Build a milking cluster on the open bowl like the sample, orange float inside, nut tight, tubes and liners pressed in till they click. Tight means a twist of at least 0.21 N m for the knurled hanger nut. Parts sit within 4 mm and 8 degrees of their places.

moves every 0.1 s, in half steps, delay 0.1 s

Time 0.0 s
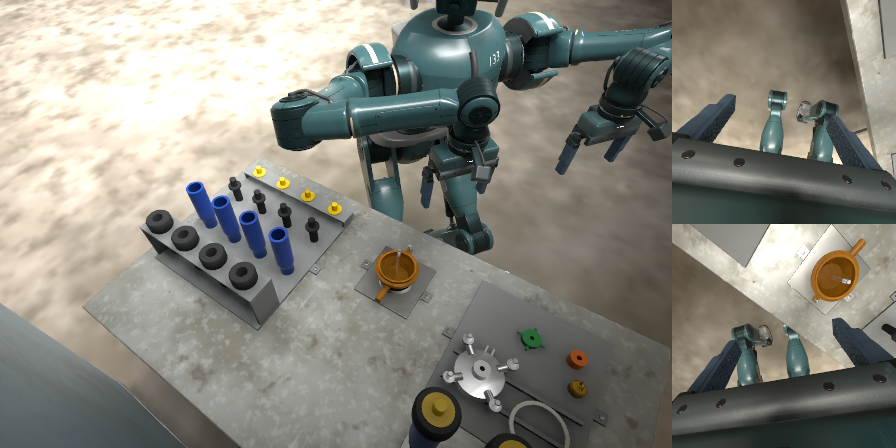C550 R552647385501600500405501470110e477605392 L625651409500600501404500471110e682607456

hold
R500496500 L500496500
R500486500e500484500 L500484500e500484500
R500470500e500468500 L500470500e500468500
R500456500e500456500 L500456500e500456500
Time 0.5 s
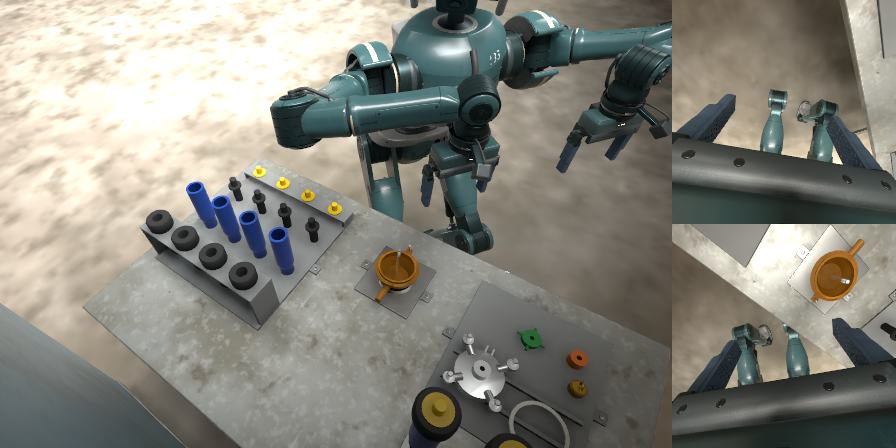C550 R552645385501600500405501470110e477604393 L625648409500600501404500471110e682606457

R500446500e502454501 L500448500e498454499
R500450500e502456501 L500450500e498456499
R500456500e500458500 L500456500e500458500
R500458500e500458500 L500456500e500458500
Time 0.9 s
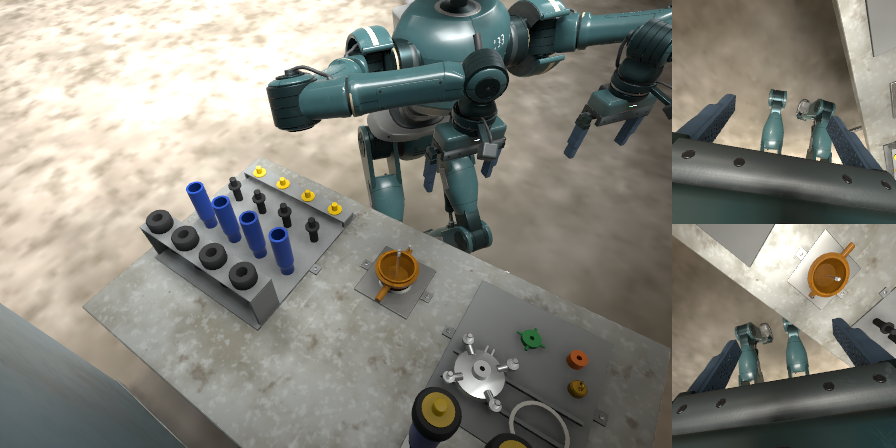C550 R552635385501600500405501470110e478595393 L625638409500600501404500471110e682597457

R500460500e500458500 L500460500e500458500
R500458500e500458500 L500458500e500458500
R500458500e500458500 L500458500e500458500
R500458500e500458500 L500460500e500458500
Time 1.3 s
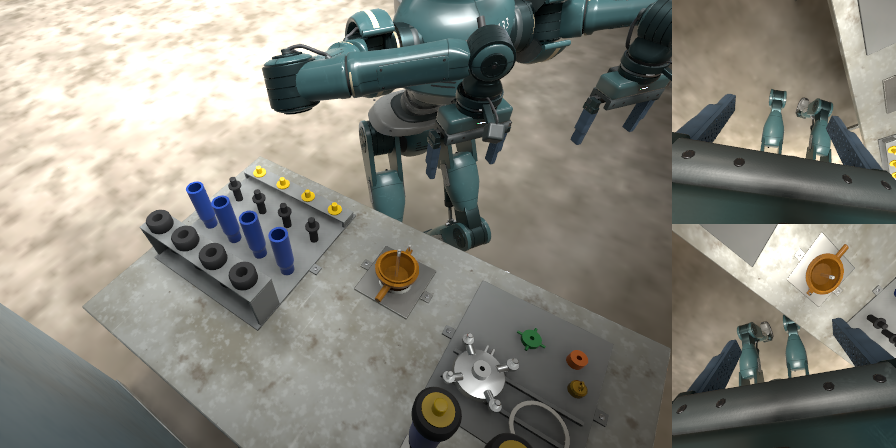C550 R552626385501600500405501470110e478586393 L625629409500600501404500471110e682588456

R500460500e500458500 L500460500e500458500
R500464500e500460500 L500464500e502460501
R500474500e498466499 L500474500e502466501
L500490500
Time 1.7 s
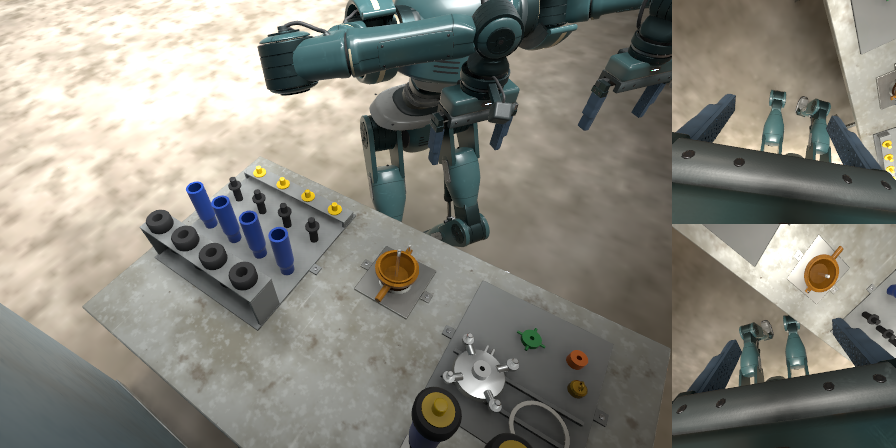C550 R552618385501600500405501470110e478577393 L625621409500600501404500471110e682579457

hold
hold
hold
hold
L500498500 B500500499
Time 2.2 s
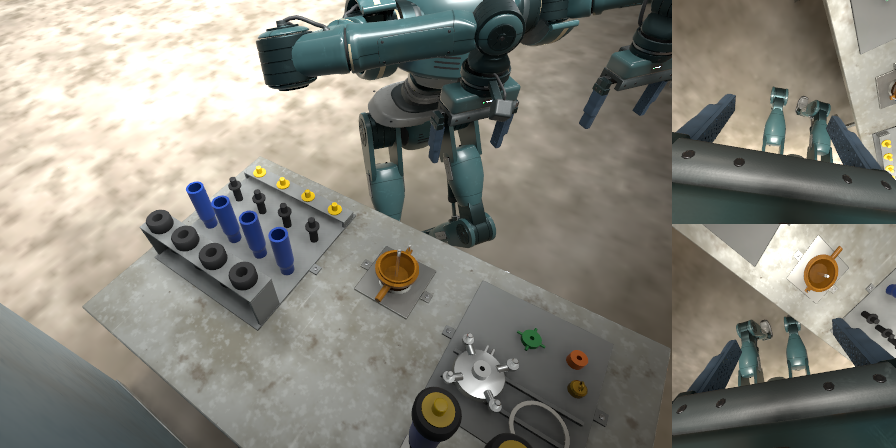C550 R552617385501600500405501470110e477575393 L625621409500600501404500471110e682577457

B502500493
B504501483
B507501471
B510502459
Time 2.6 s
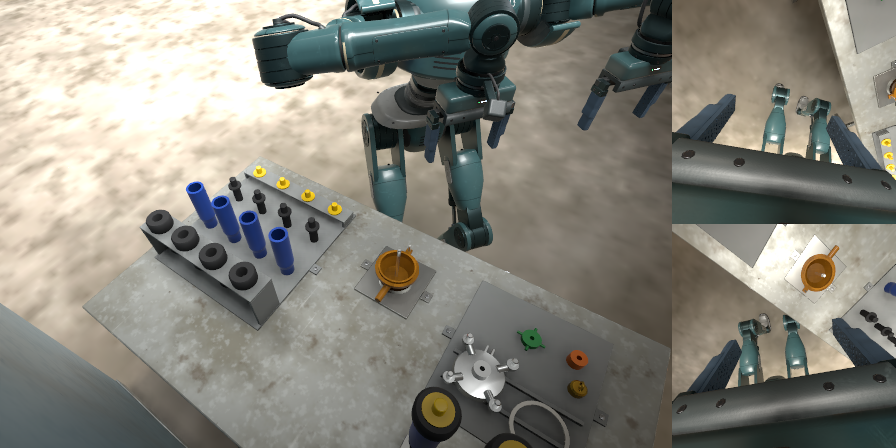C550 R549617384501600499404501473110e476575394 L623621406500600501404500474110e682577453

B513502448
B516503439
B517502432
B519502425
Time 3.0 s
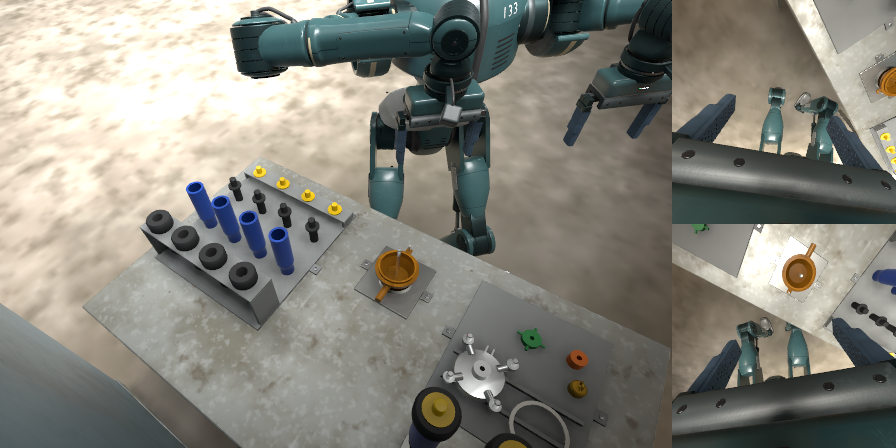C550 R536617382501600499401501488110e465575402 L612621392500600501401500489110e678577432

B520502420
B520503419
B520503418
B520503420
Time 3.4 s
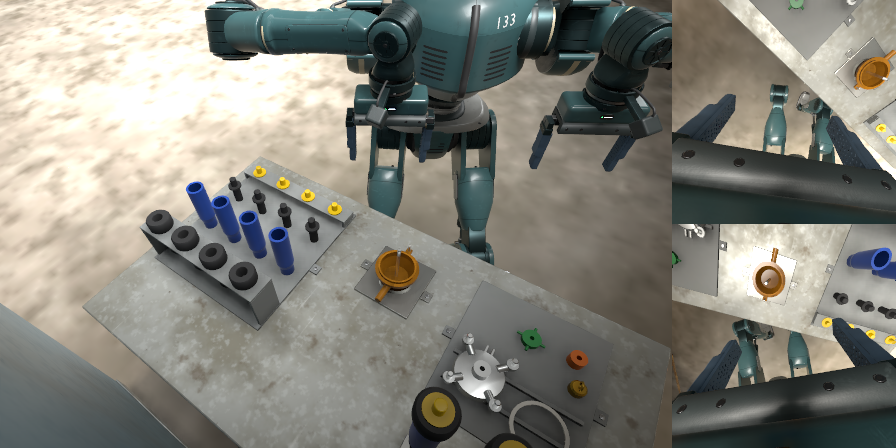C550 R515617382501600499401501511110e451575417 L592621374500600501401500512110e665577399

B519502423
B518502427
B516502433
B514502442
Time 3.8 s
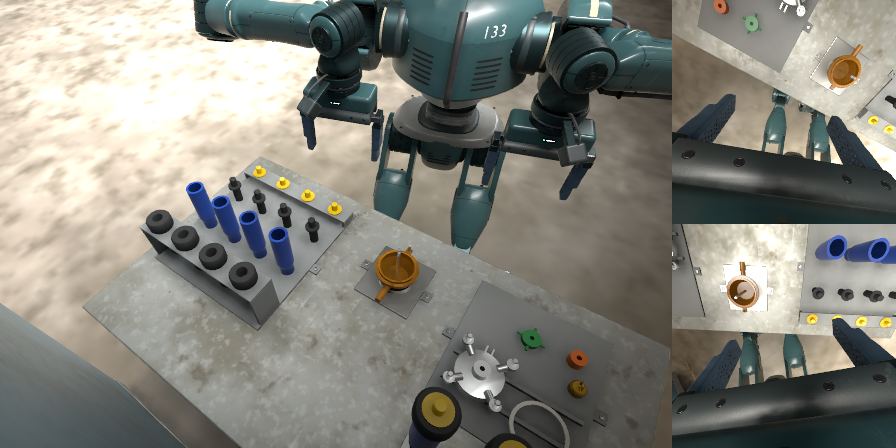C550 R496617387501600499406501533110e441575436 L569621363501600501406500533110e645577370

B512502452
B510502462
B507501474
B503501486
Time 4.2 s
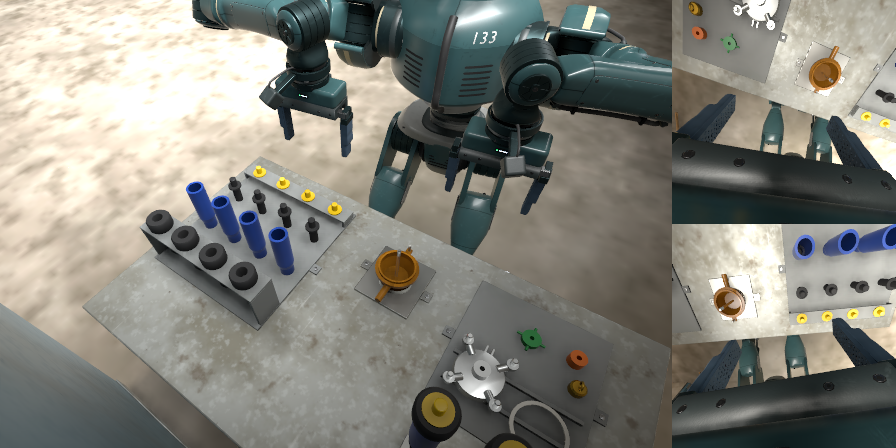C550 R485617392501600499411501545110e437575449 L554621358501600501411500545110e629577354

hold
hold
hold
hold
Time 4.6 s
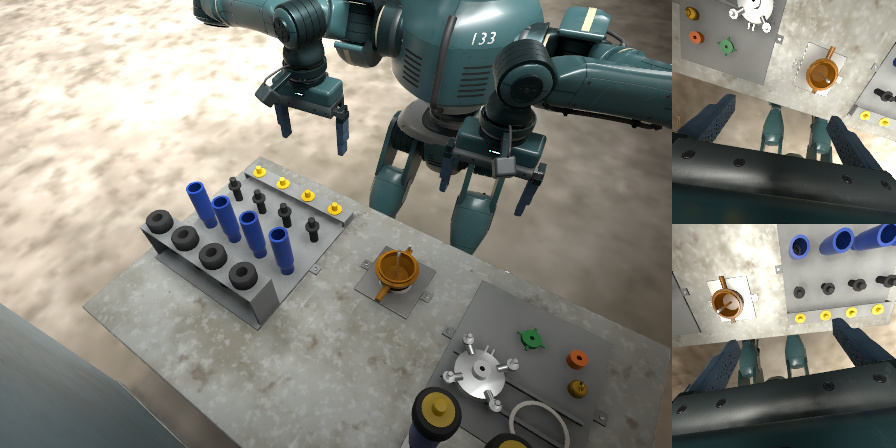C550 R484617393500600499411501546110e437575451 L553621358501600501412500547110e627577352

hold
hold
R485510518 L517518489500500500496
R468520539 L534538479500500500489
R451530561 L551556468
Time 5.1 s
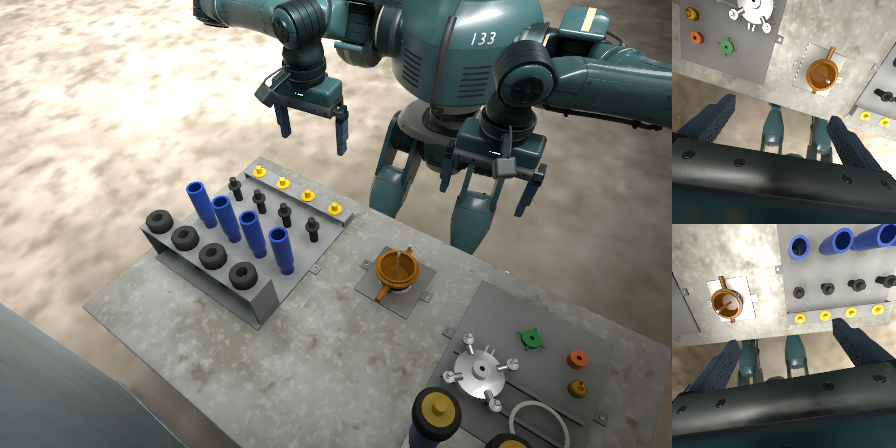C550 R483618394500600499411501546110e436576452 L554622357500600501412500547109e628578352

R442536574502500501500 L562566461500500500492
R435540580 L568572457
R439540577 L568574457498500499494
R451532563502500501500 L568574457
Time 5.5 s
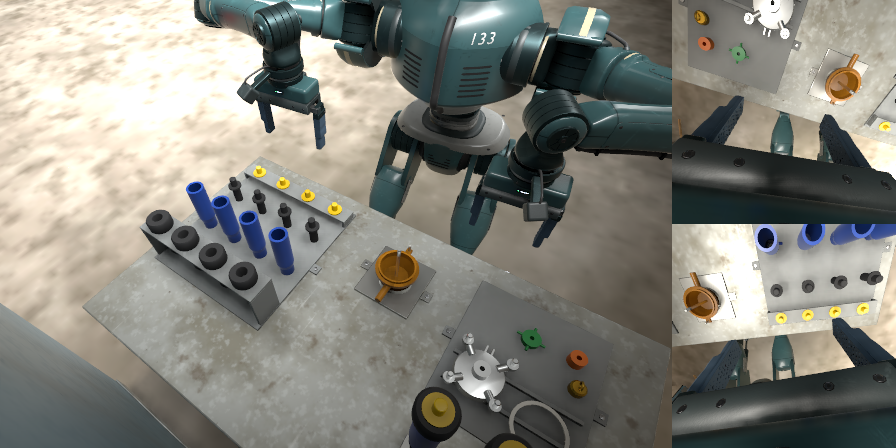C550 R471625408500600499411501546110e430583470 L566635350500600501412500547092e640587354

R466522545 L568572457500500500493
R483512523 L568572455e552524533
Re501496513 L568574455500500500493
L568572455498500499500
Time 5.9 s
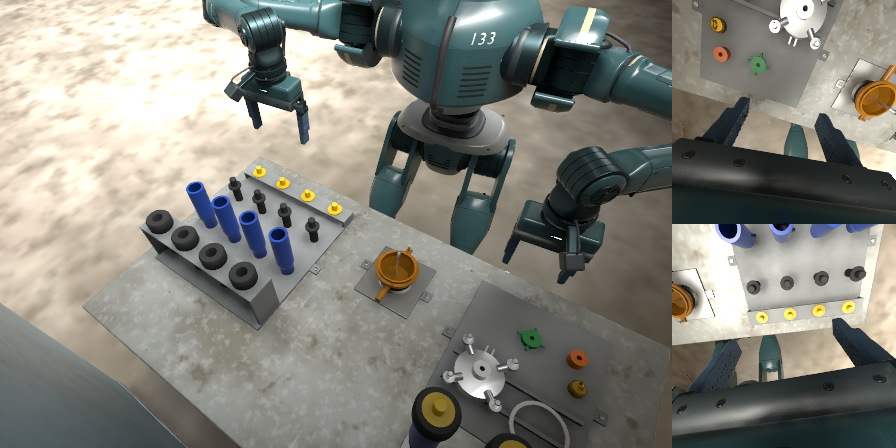C550 R463630418500600500411500546110e429589484 L580650341500600501412500547079e652594361

L570574456498500499494
L570576456
L566572456498500499493
L565572458
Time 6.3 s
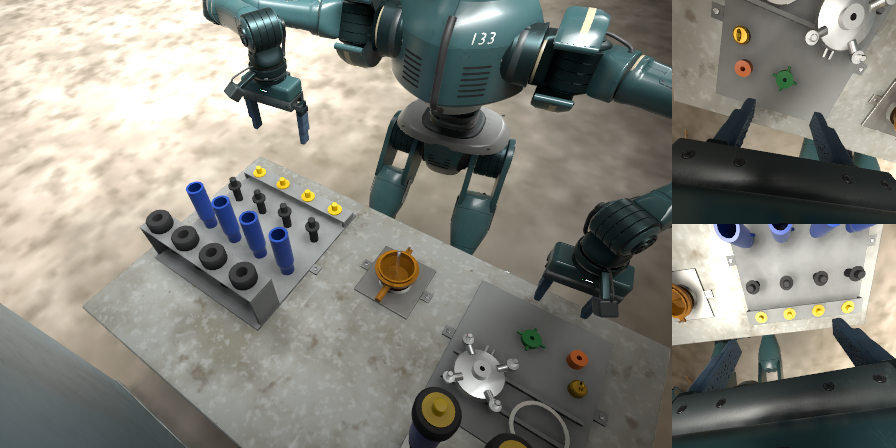C550 R463630418500600500411500546110e429588484 L594666332500600500412500547066e660598367

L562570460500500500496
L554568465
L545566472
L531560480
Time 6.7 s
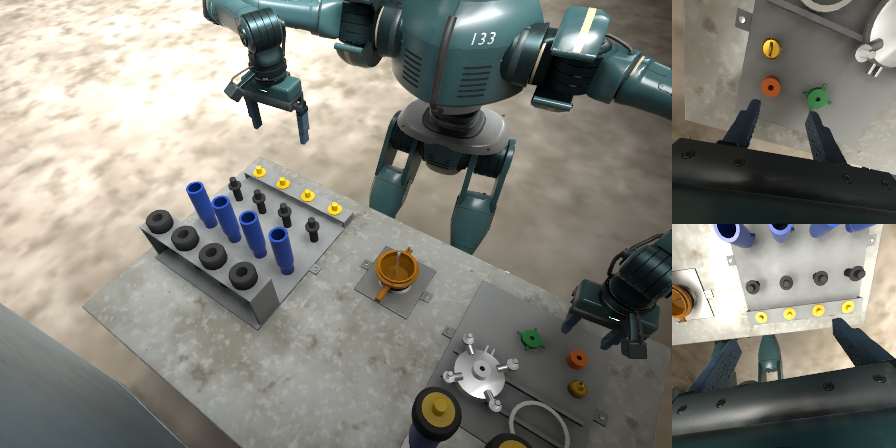C550 R463630418500600500411500546110e429588484 L607681324500600501412500547055e662601369

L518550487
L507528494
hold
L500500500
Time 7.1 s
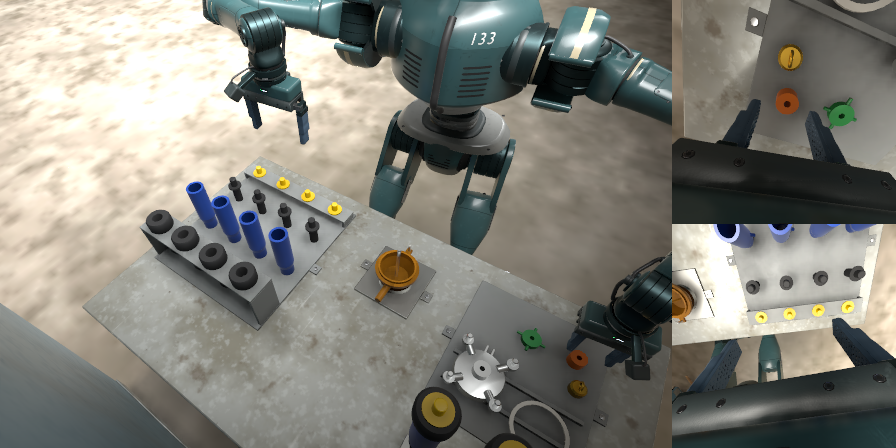C550 R463630418500600500411500546110e429588484 L612691321500600501412500547055e661604368

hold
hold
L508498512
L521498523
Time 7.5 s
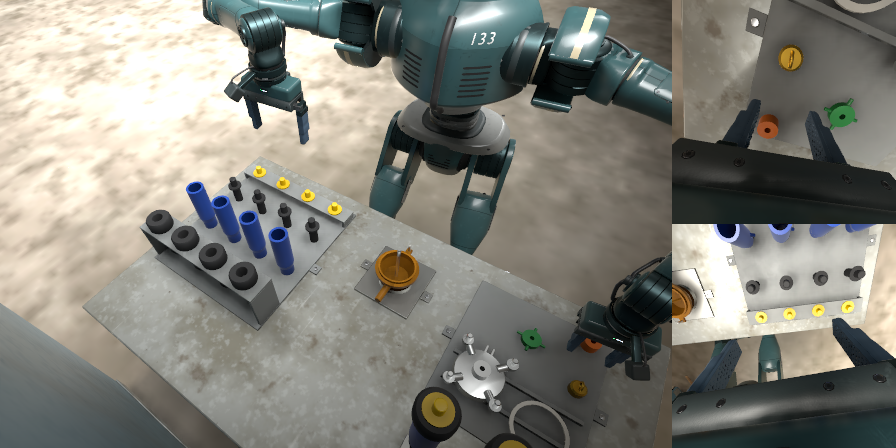C550 R463630418500600500411500546110e429588484 L612691321500600500412500547055e661604368

L529502530
L529506530
L520512525
L511516515
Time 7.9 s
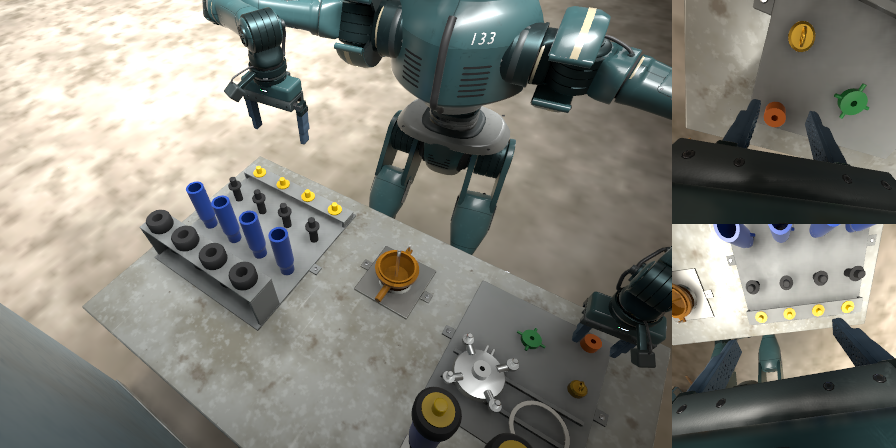C550 R463630418500600500411500546110e429588484 L617691327500600500412500547055e666603373

L504514506
L502506501
hold
hold
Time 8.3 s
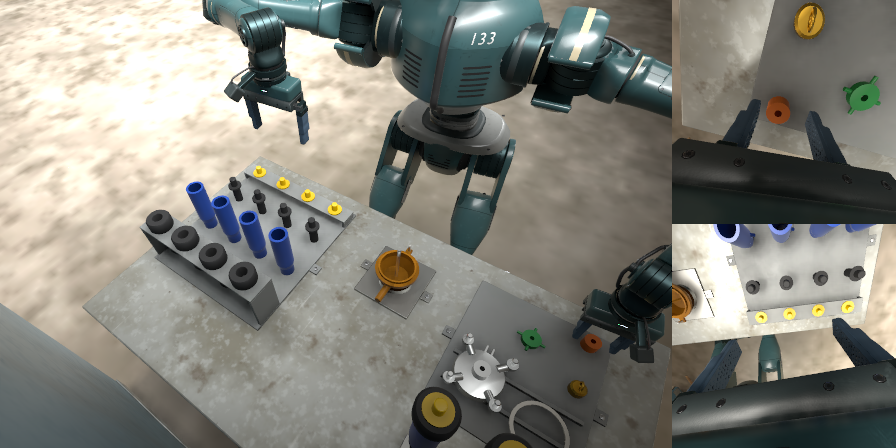C550 R463630418500600500411500546110e429588484 L618694329500600500412500547055e667603374

L507508505
L514514509498500499493
L515520512
L508520507499500502489
L503518503
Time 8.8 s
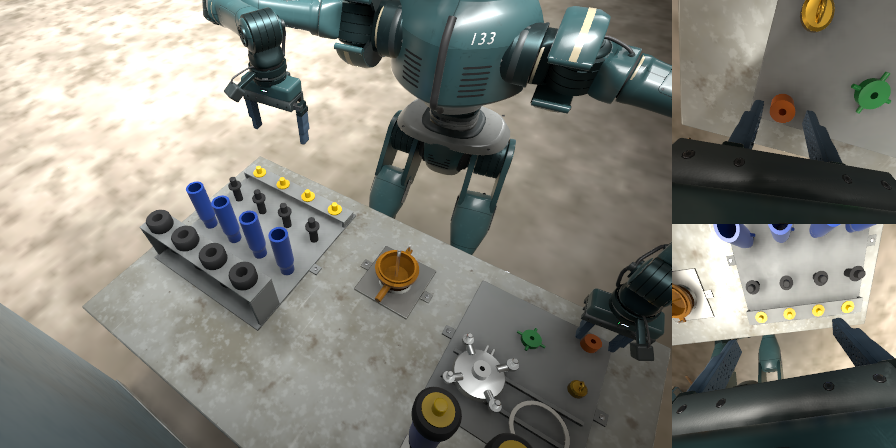C550 R463630418500600500411500546110e429588484 L620696330500600500412501547048e668604375

L502514501
L500508500
L500504500
hold
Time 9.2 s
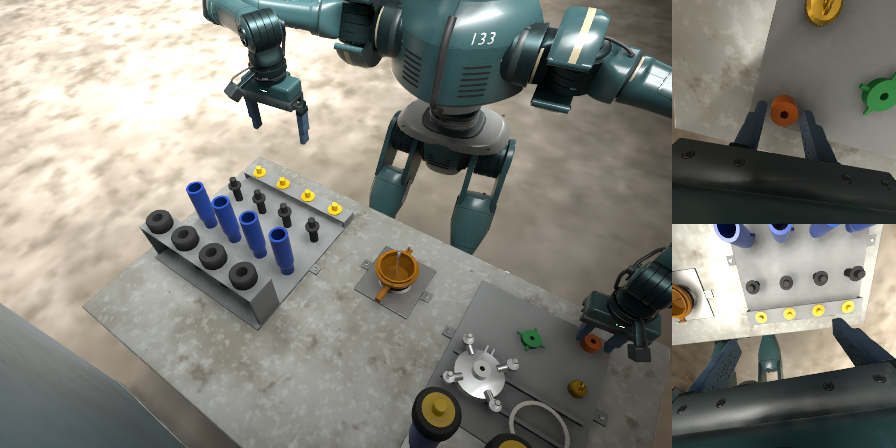C550 R463630418500600500411500546110e429588484 L621699331500600500412500547041e668604375

L500500500500498500486
hold
hold
hold
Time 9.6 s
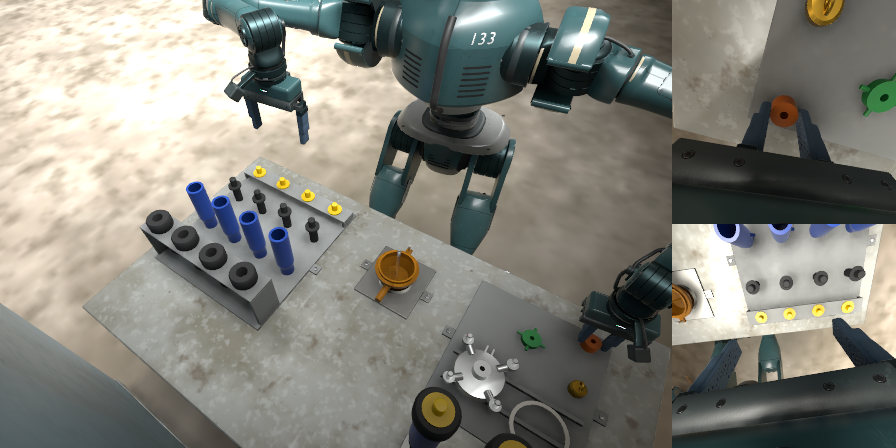C550 R463630418500600500411500546110e429588484 L621699331500600500411500546031e667604375

hold
hold
L495478502
L485454507
L459442519
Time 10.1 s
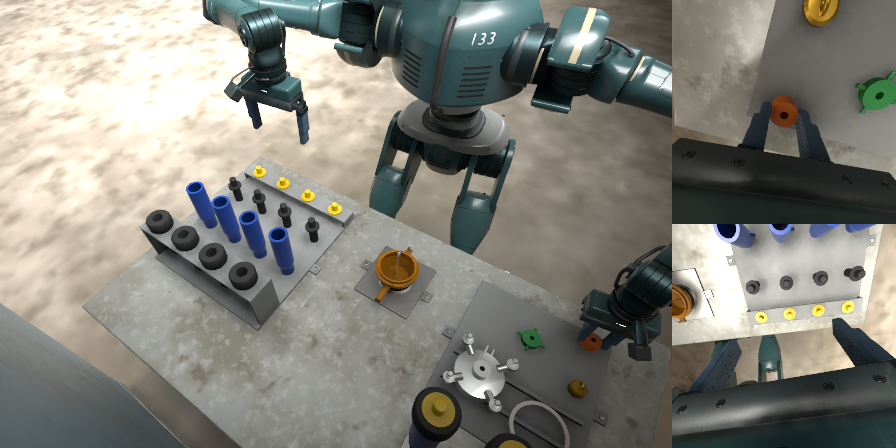C550 R463630418500600500411500546110e429588484 L620696331500600500411500546031e668604375

L433444530
L413452538
L403460542e467498462
L399466545e458496454
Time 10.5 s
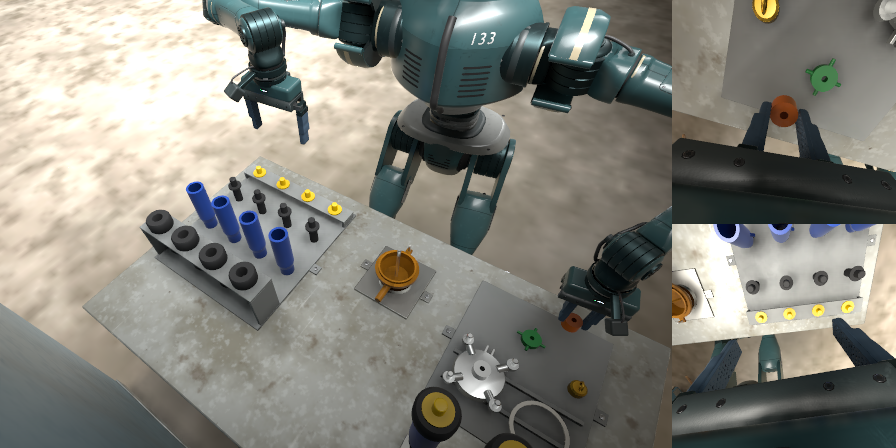C550 R463630418500600500411500546110e429588484 L606685337500600500411500546031e667603374

L398468545e447494448
L397470546
L398468545
L397468546
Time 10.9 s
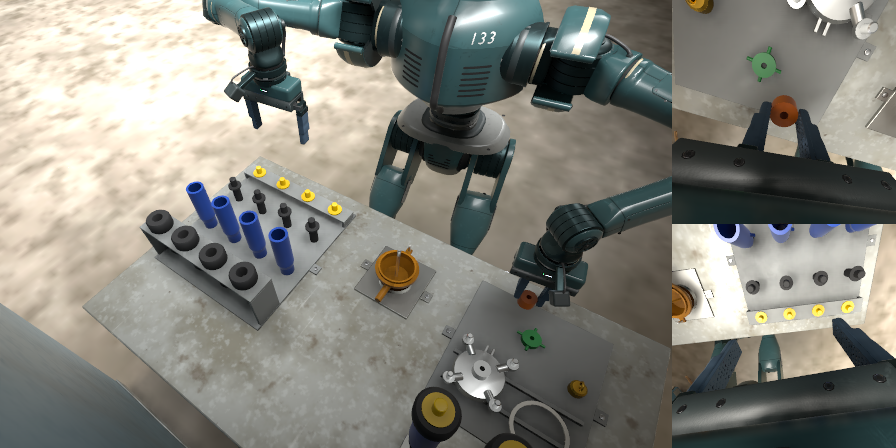C550 R463630418500600500411500546110e429588484 L584679347500600500411500546031e657602364

L397468546
L398468545e405488451
L398466545
L398468545
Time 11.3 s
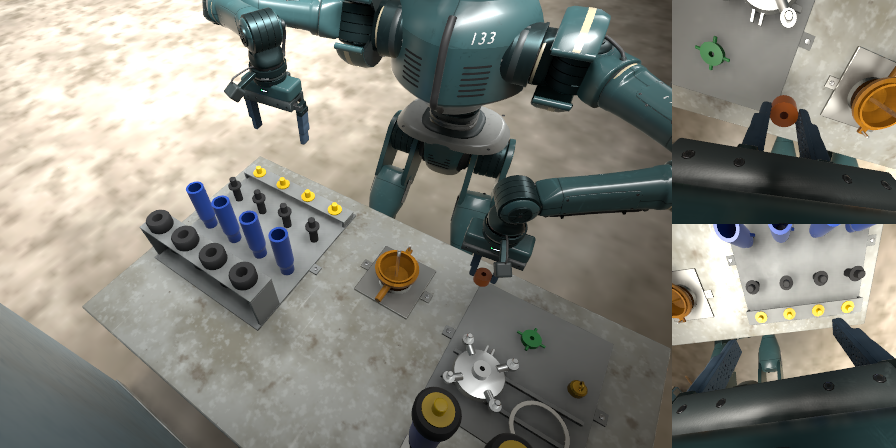C550 R463630418500600500411500546110e429588484 L563672356500600500411500546031e639601353

L398468545
L399468545
L399470545
L405478543
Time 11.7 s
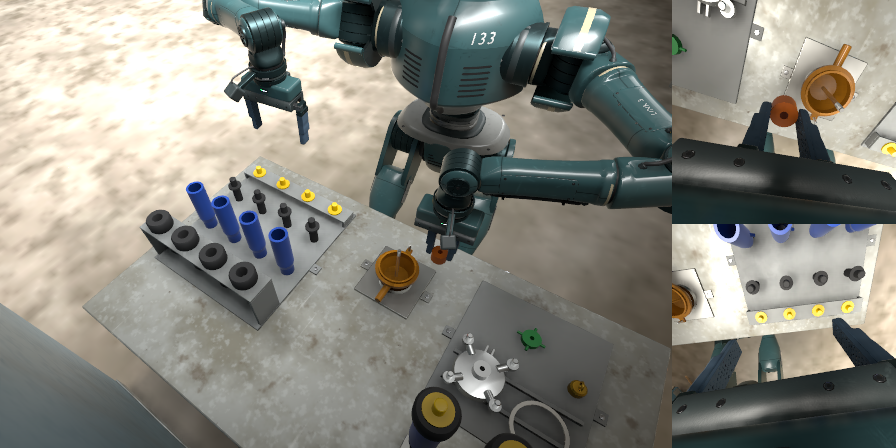C550 R463630418500600500411500546110e429588484 L542665365500600500411500546031e617599346

L415490538
L441508527
L465522514
L485520505
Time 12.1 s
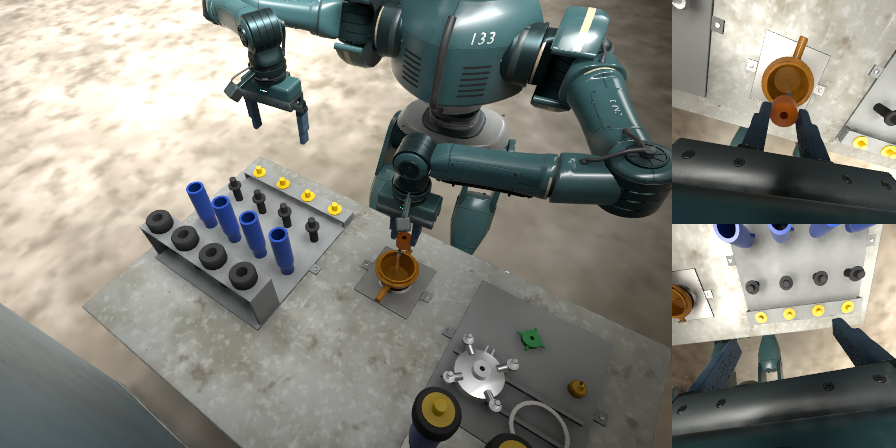C550 R463630418500600500411500546110e429588484 L526664372500600500411501546031e597599346

hold
hold
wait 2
L503512499
L503524497
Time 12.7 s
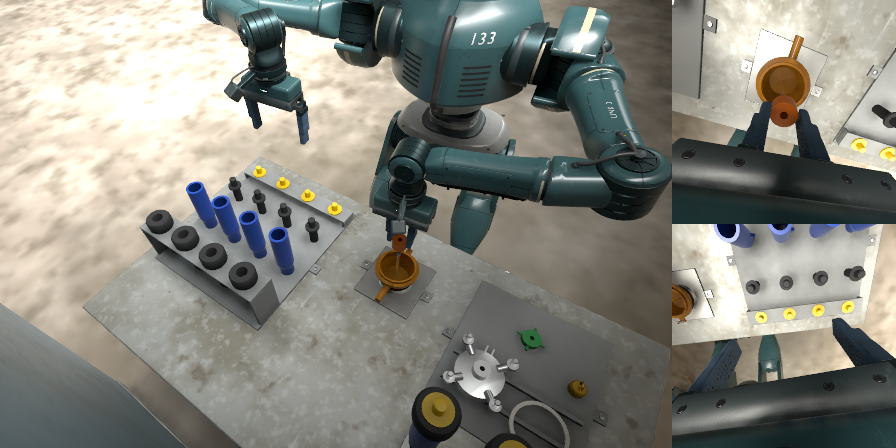C550 R463630418500600500411500546110e429588484 L525666372500600500411500546031e596601347

L503530499
L500530500
L498540499
L499552497e495522502
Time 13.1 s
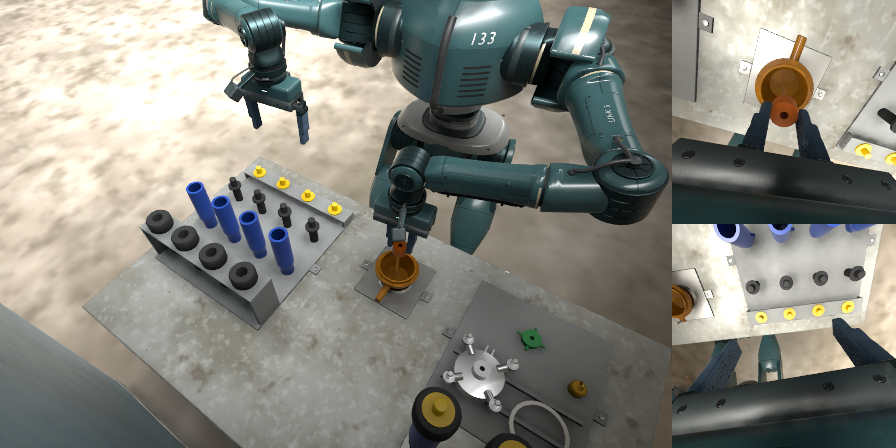C550 R463630418500600500411500546110e429588484 L526672372500600500411500546031e596603347

L500562500e492524503
L500562500
L500562500
L500560500
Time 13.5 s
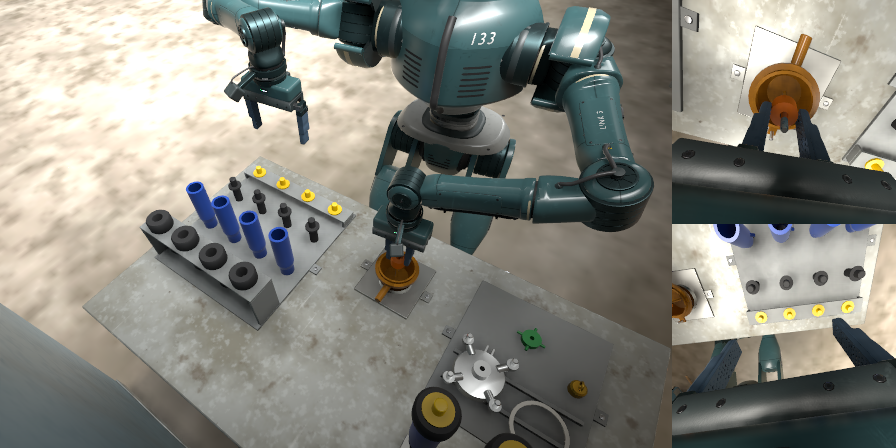C550 R463630418500600500411500546110e429588484 L526684372500600500411500546031e594609347

L501550498
L500536500
L500518500
L500506500
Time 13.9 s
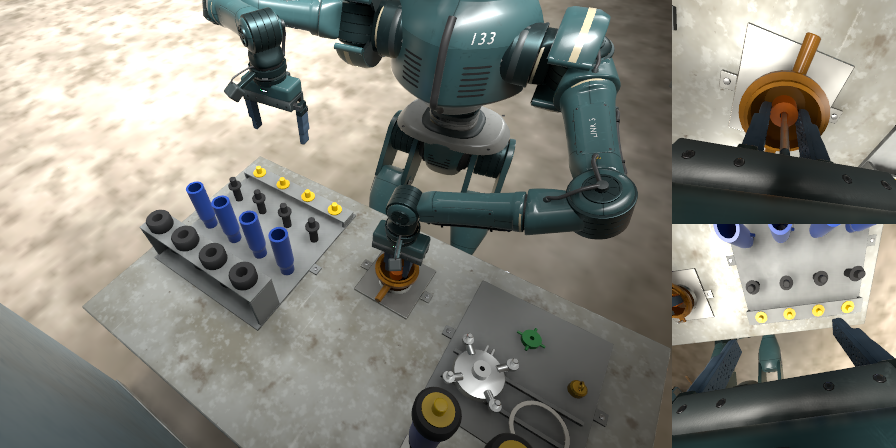C550 R463630418500600500411500546110e429588484 L526694372500600500411500546031e593614348

hold
hold
L500502500500500500510
L500502500500500500507
hold
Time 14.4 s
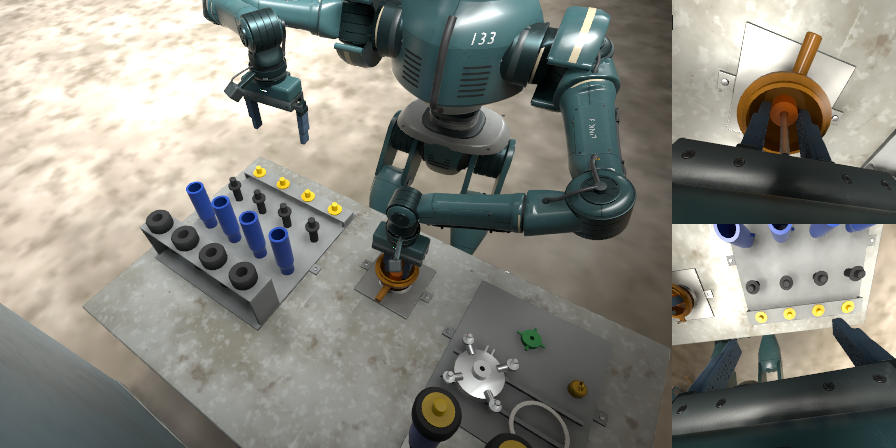C550 R464630418500600500411500546110e429588484 L526695372499600500411500546037e593615349

hold
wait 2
L500474500
L500446500
L500418500
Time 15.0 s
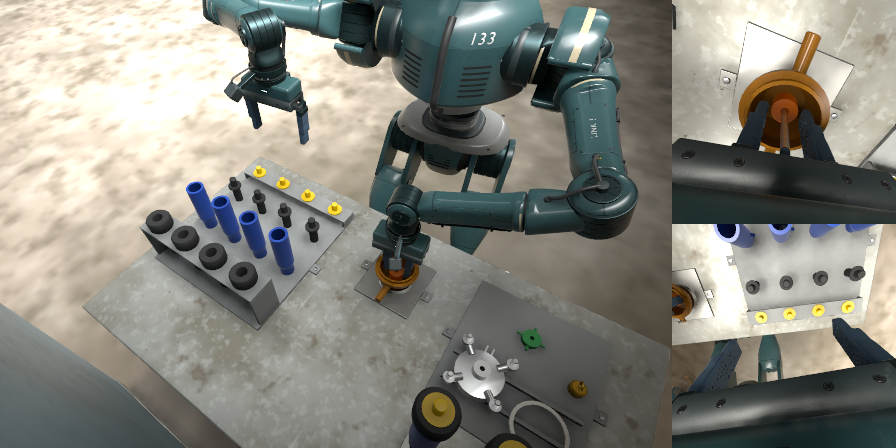C550 R463630418500600500411500546110e429588484 L526691372499600500412500547038e593614348

L503410499500500500503
L507420494
L513440483501498498506
L528464459501494498500
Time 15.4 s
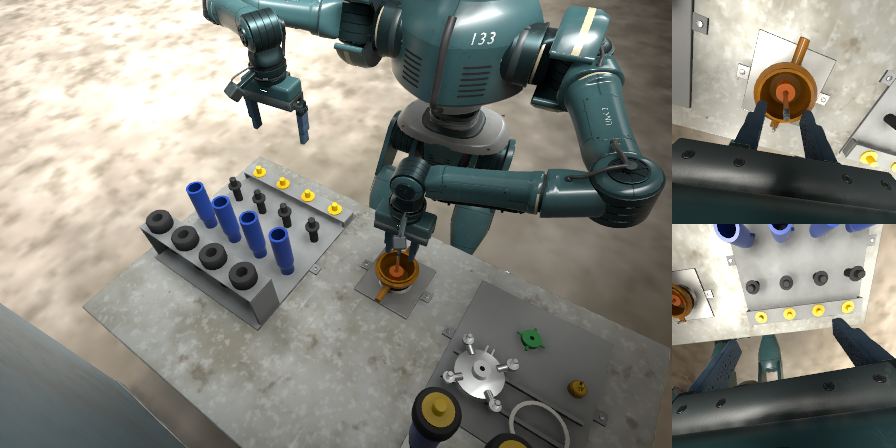C550 R463630418500600500411500546110e429588484 L527675371499600500411500546045e596605347

L545482433500490500508
L557500417500488500500
L561512412500486500508
L563520408500486500500
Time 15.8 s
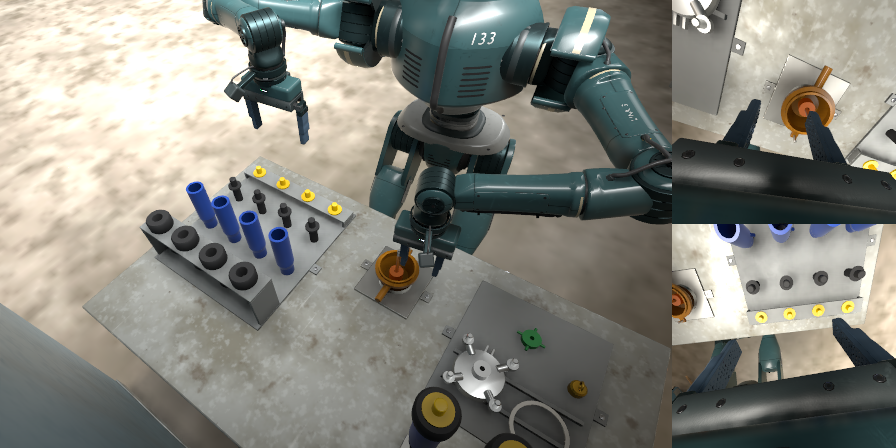C550 R464630418500600500411500546110e429588484 L536672357500600500408500540059e607602346

L563520408500486500508
L565520409500486500500
L565520409500486500509
L563520408500486500500e538502508
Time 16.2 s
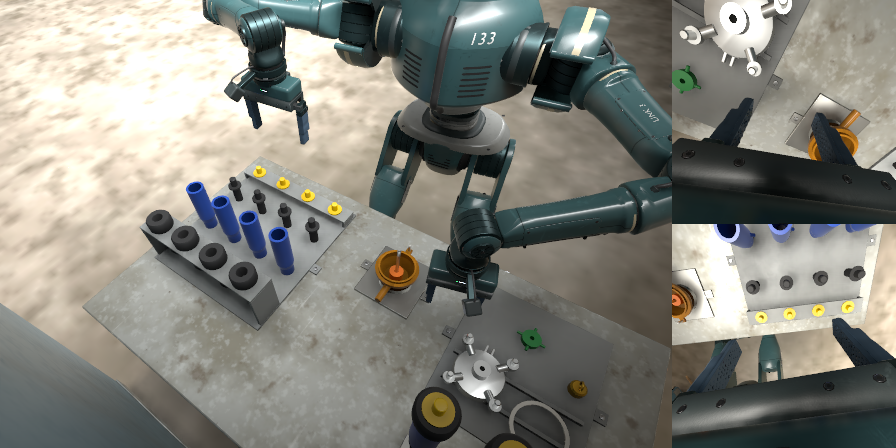C550 R463630418500600500411500546110e429588484 L549676338499600500405499530075e621604347

L563518408500486500508e528500506
L563518408498486499500
L565520409498486499508
L563520408500486500500
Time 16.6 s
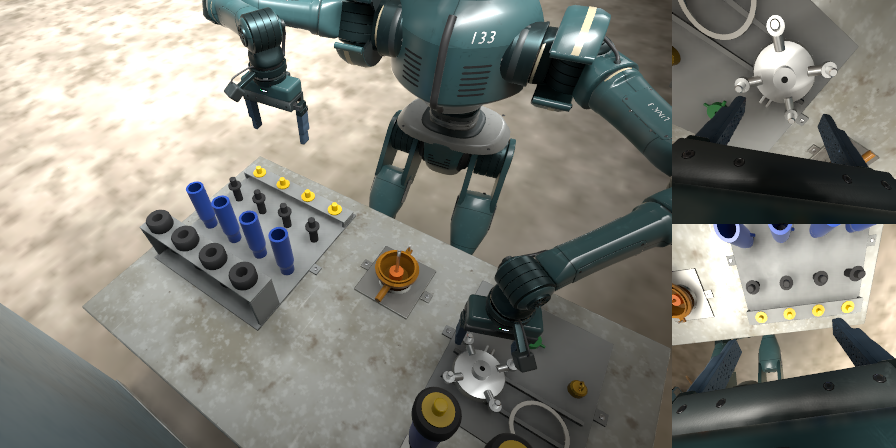C550 R463630418500600500411500546110e429588484 L563680319500600500402500521092e628604349

L563520408500486500508
L561520412500486500500
L557522417498488499505
L549530427498490499500
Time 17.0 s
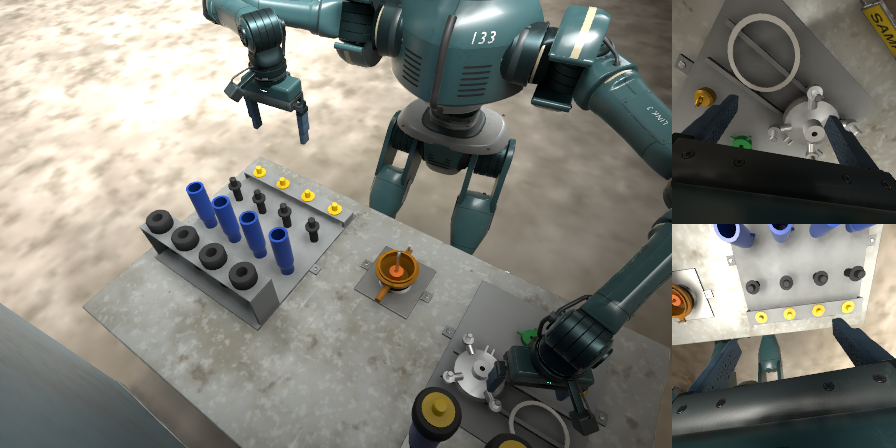C550 R463630418500600500411500546110e429588484 L576684300500600500401500511108e629607349

L540538440498490499500
L525544462
L511542483
L502528494500500500500
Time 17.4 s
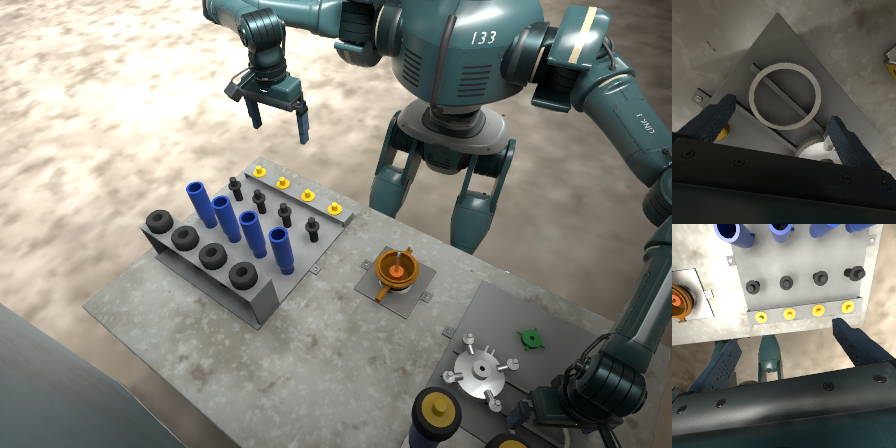C550 R463630418500600500411500546110e429588484 L583692290500600500400500505109e624612349

hold
hold
hold
L497512501
L494526504
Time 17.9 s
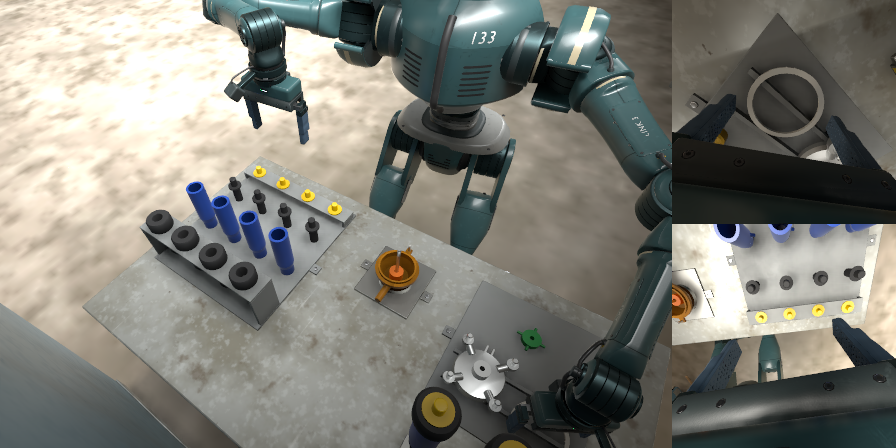C550 R463630418500600500411500546110e429588484 L583695289500600500400500505109e622614349

L496534505
L499530502
L500518500
hold
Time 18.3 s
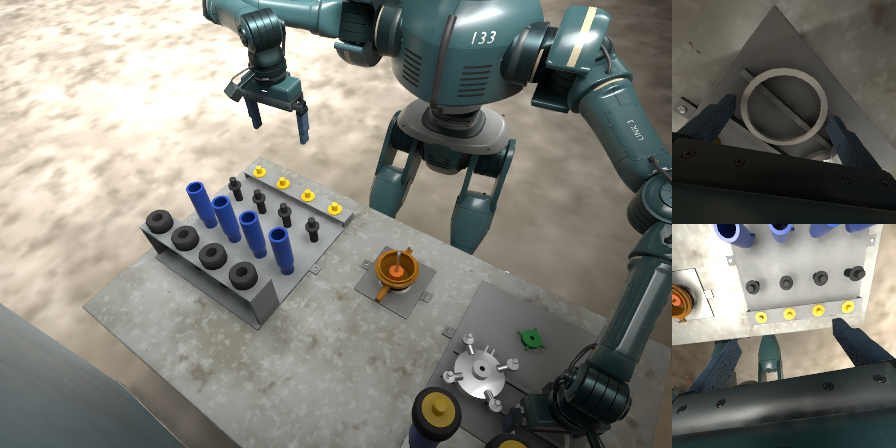C550 R463630418500600500411500546110e429588484 L582700290500600500400500505109e620617349

hold
L500500500500500500486
L500500500
hold
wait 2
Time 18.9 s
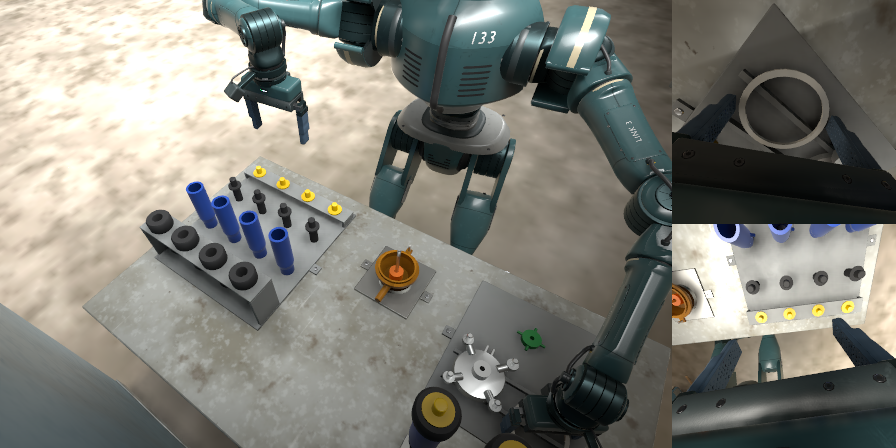C550 R463630418500600500411500546110e429588484 L582701290500600500400500505109e619617349

hold
hold
hold
L500472500
L499446504
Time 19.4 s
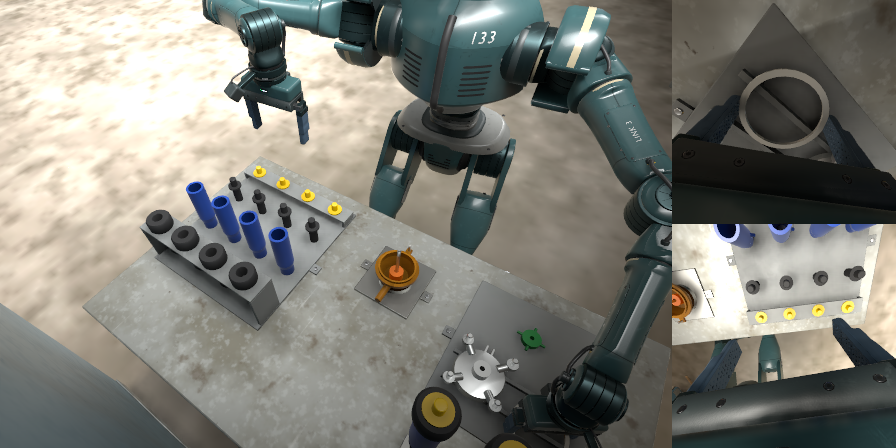C550 R463630418500600500411500546110e429588484 L582701290500600500400500505098e619617349

L491430514
L480434529
L463442552
L450454575e525466501
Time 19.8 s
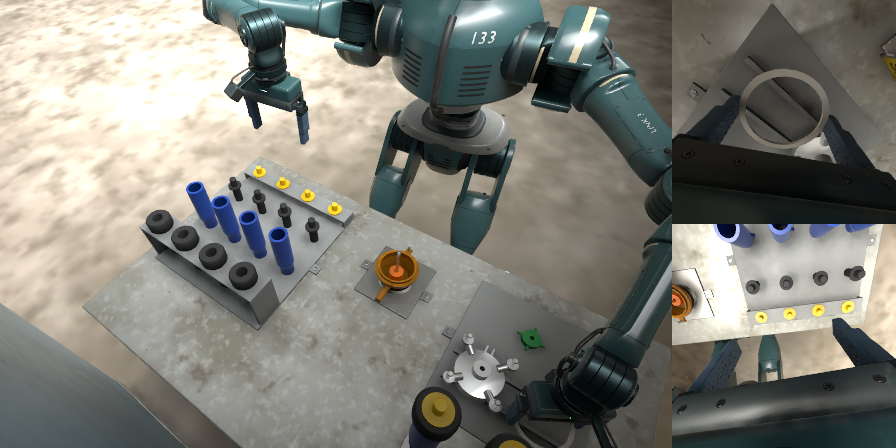C550 R463630418500600500411500546110e429588484 L580689293500600500400500505098e625611349

L441462589500500500500
L437468592
L437470592
L437470594
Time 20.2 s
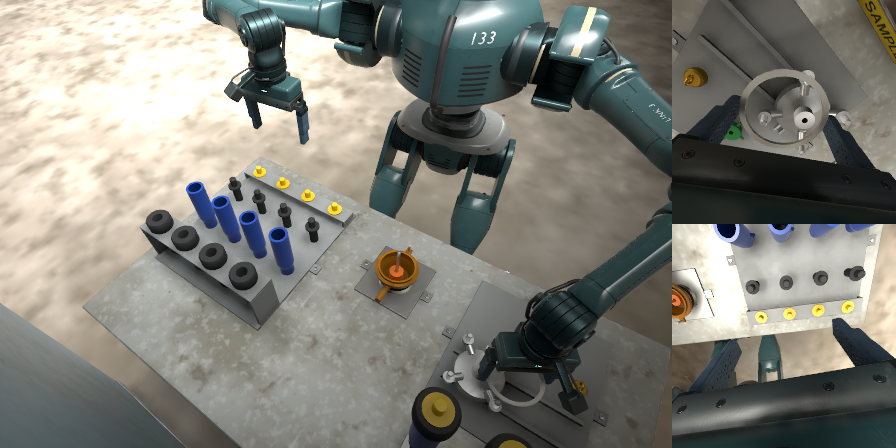C550 R463630418500600500411500546110e429588484 L569680310500600499400500505098e630605349

L437470594
L435470591
L435470591
L435470591e457482490
